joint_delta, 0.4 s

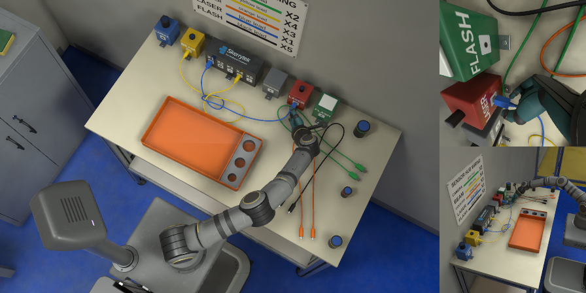R joints 44 72 45 57 11 44 95, 690 -83 39, 70 72 -4, -1 -4 -100, 15, tips 10 21 103, 13 60 105, 5 38 56. Torso joints 534. Base. Camera -29 -249 1619, 28 20 -94, 50 -87 -3

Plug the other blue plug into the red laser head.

R523482506548505482490501t503499501i500499500m500500505 B500500500
